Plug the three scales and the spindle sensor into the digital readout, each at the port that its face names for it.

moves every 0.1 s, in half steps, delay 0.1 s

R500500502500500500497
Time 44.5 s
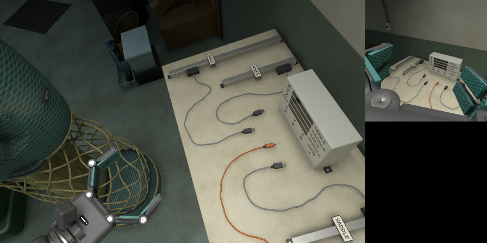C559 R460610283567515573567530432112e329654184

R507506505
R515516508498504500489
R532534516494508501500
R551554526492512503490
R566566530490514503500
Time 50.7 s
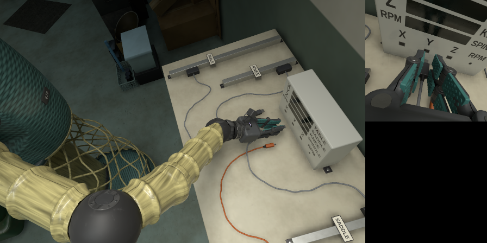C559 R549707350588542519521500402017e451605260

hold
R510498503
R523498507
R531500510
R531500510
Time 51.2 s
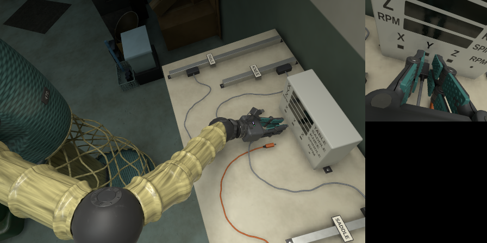C559 R552707350588543520522500402017e452605261

R527498507500498498500
R523498505
R523500505502500498500
R527500507502502496500
R527500507
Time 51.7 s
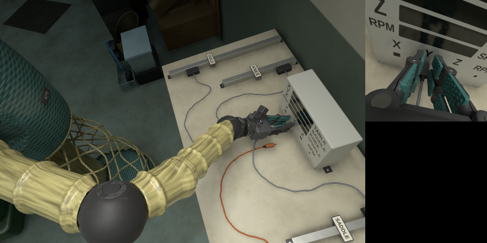C559 R558707352588542521522500403017e453607264

R533500508501500494500
R531500506
hold
hold
R512498503500500496500
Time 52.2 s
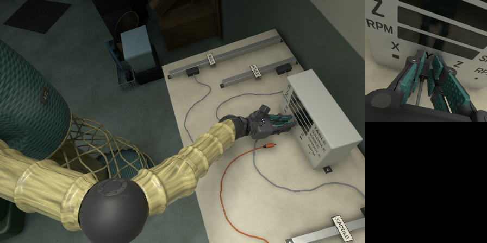C559 R559707352588542521522500403017e453608266

R502498500500500498500
R498498498
R498498500500502498517
R498498500
hold
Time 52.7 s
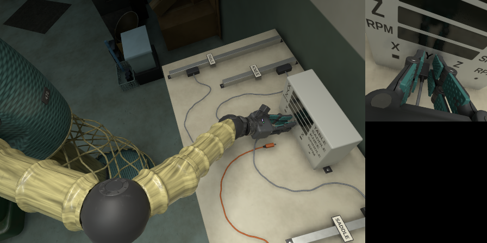C559 R559707352588542520522500402025e454607265

hold
hold
hold
hold
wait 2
R492490499
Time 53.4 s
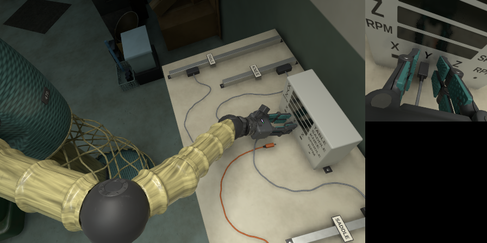C559 R559707352589542520522500402034e453607265

R483480496e495480489
R466470488e489468477
R449468478500502500500e484464466
R437488463500506500500
R430512454500510500500
